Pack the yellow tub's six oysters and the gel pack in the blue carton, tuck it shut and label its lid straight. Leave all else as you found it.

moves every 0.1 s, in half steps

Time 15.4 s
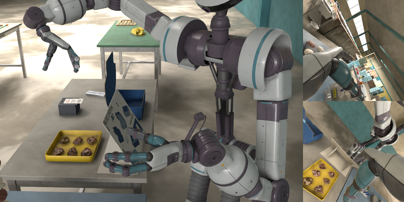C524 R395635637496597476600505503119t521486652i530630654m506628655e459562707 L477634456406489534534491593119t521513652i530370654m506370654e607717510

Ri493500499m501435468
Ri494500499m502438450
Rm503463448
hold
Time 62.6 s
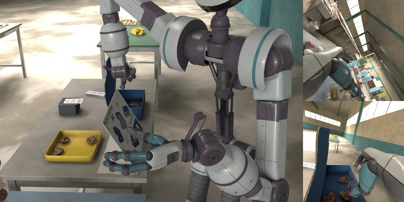C524 R466691739491587549553463576039t522517645i522599646m509554592e452544688 L477634456406489533534492593119t521513652i530370654m506370654e607717510

R458456402505536514500e519464488
R448458400503534514500e519470493
R441460401501532513500
R435464407498530513500
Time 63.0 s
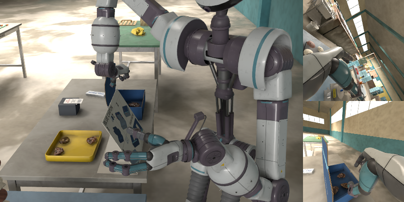C524 R457681719494584553572467560039t522517645i522599646m509554592e455538687 L477634456406489533534492593119t521513652i530370654m506370654e607717511

R431470411496528513500
R422474414494526511500
R419478414493526513500
R421488412490526513500
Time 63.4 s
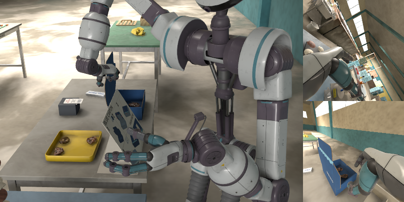C524 R440675699497586551586476545039t522517645i522599646m509554592e456537687 L477634456406489533534491593119t521513652i530370654m506370654e607717511

R424498410488526514500
R428512408487526513500
R435526407486528514500
R445544406484528515500
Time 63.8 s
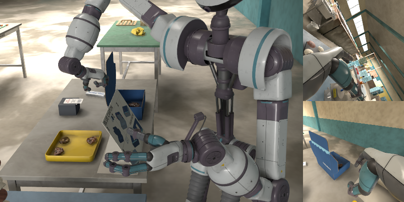C524 R428677683499589545594485531039t522517645i522599646m509554592e453546691 L477634456406489533534491593119t521513652i530370654m506370654e607717511

R454558409483528514500
R463570413481528512500
R470578417481528512500e470590518
R476586423481526512500e473590515
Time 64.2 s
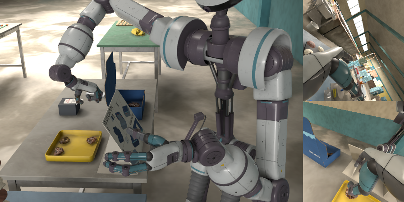C524 R420692663499594535599497511039t522517645i522599646m509554592e446563695 L477634456406489534534491593119t521513652i530370654m506370654e607717511

R480592430481526512500e477590514
R481596449483522511500
R485596470487518510500
R492576491490512507500
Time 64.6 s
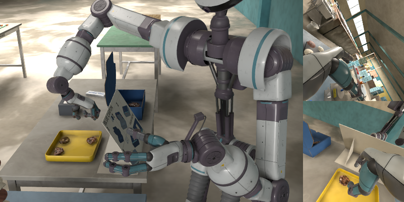C524 R417708654497596527600503498039t522517645i522599646m509554592e442581698 L477634456406489534534491593119t521513652i530370654m506370654e607717510

R497552503
R499526504
hold
hold
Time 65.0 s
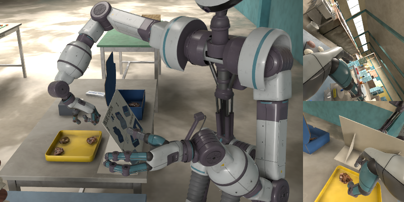C524 R417715655496597525600505496039t522517645i522599646m509554592e442585699 L477634456406489534534491593119t521513652i530370654m506370654e607717510

hold
hold
R496514504500500497500t499497505i499503506
R493530510500500494500t499496508i499504508
R488552517499500490500t496497507
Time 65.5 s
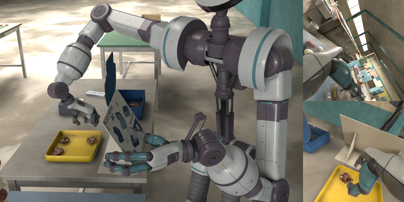C524 R416718655498597524600503496044t521514649i521603652m509554592e442589699 L477634456406489534535491593119t521513652i530370654m506370654e607717510

R484566521499500487500t497499504i500501503
R486576520500500489500t500500501
R490574515500500492500t502499500
R496558507t503499500
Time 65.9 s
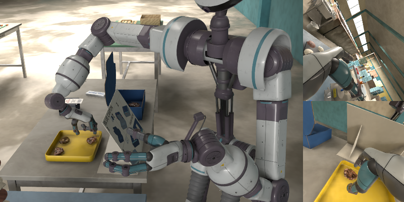C524 R414732659506597524600495495046t520513653i521604655m509554592e441607700 L477634456406489534535491593119t521513652i530370654m506370654e607717510

R499544501t501499500
R501532499
R501526499
R500516500
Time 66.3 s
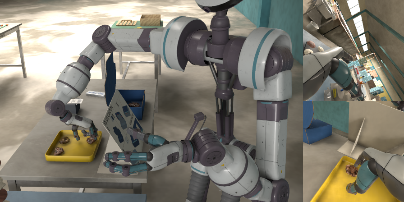C524 R414739659506597524600494495047t521512653i521604655m509554592e442616700 L477634456406489534535491593119t521513652i530370654m506370654e607717510

hold
hold
hold
R489502503
R476504504
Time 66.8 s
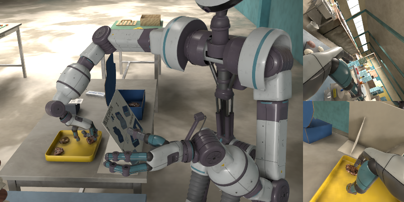C524 R413740660506597524600495496047t521512653i521605655m509554592e442617700 L477634456406489534535491593119t521513652i530370654m506370654e607717510

R466504505i501499500
R465502506
R465502506
R469500505
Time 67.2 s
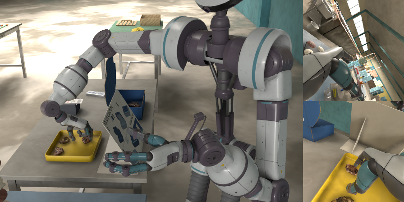C524 R407740661507597523600494495047t521512653i522605655m509554592e442622699 L477634456406489534534491593119t521513652i530370654m506370654e607717510

R477488502
R491474503i500498500
R507454496501500504500
R519440493501500507500i499500500
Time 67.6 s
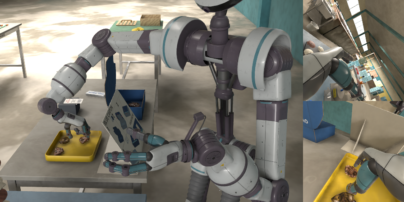C524 R404735661505597524600495495046t521512653i522603655m509554592e442618699 L477634456406489534534491593119t521513652i530370654m506370654e607717510

R531438486500500511500
R536448485500500514500
R531464486500500511500
R521476490500502506500
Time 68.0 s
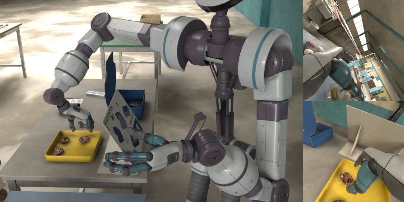C524 R410725658496597525600505496047t521512653i521604655m509554592e441598700 L477634456406489533534491593119t521513652i530370654m506370654e607717511

R510490496499502501500
R501496499
hold
hold
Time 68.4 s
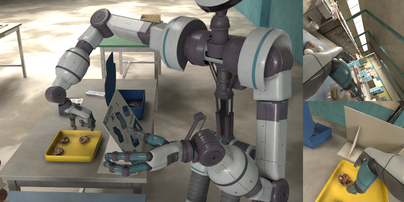C524 R411723658496597524600505495047t521512653i521604655m509554592e441595699 L477634456406489534534491593119t521513652i530370654m506370654e607717510

hold
R497514506500504500500
R494530514500508500500
R493552521500514500500
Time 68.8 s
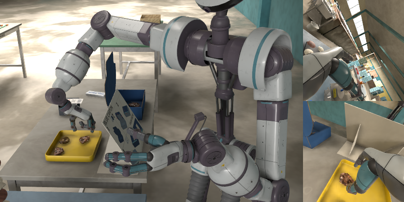C524 R411726659497597524600505492047t521512653i521604655m509554592e441597700 L477634456406489534534491593119t521513652i530370654m506370654e607717510

R491562522500514500500
R494562514500510500500
R496552507
R499538501
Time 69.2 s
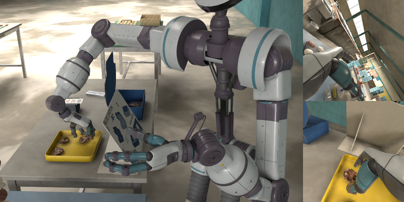C524 R410739662499597524599505485047t521512653i521604655m509554592e441608700 L477634456406489534535491593119t521513652i530370654m506370654e607717510

R500528500
R501514499
hold
Ri500501500
hold
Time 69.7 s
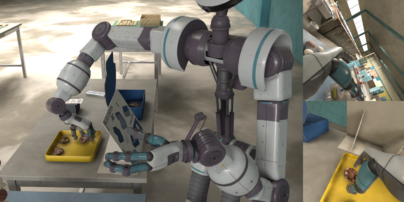C524 R410741662499597524599505486046t521512653i521603655m509554592e442611700 L477634456406489534535491593119t521513652i530370654m506370654e607717510

hold
R500512503t501502497i500498494
R500518506t501506490i501494488
R498524507t502510483i502491484
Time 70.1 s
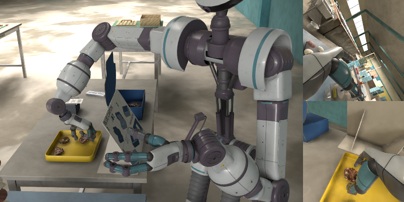C524 R410742662499597524599504486045t522514652i522603651m509554592e442612700 L477634456406489534535491593119t521513652i530370654m506370654e607717510

R497524506t502509483i503490486
R499516504t501508489i502491492
Rt501506496i500501501
Rt500507498i499499503m500500499
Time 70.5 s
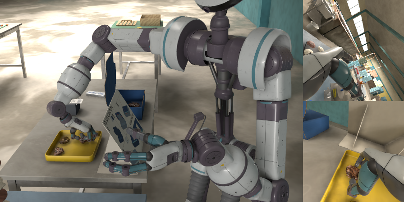C524 R409745663498597524599505485029t524524634i524593637m509554592e442615700 L477634456406489534534491593119t521513652i530370654m506370654e607717510

R501502501t500507499i500497502m500500497
Rm500499496
Rm500500496
Rm500500496
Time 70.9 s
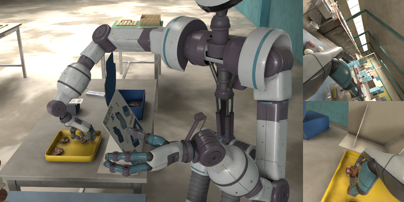C524 R409745663498597524599505485028t524525634i524594639m509554589e442614700 L477634456406489534534491593119t521513652i530370654m506370654e607717510

hold
hold
R500502500
R500496500
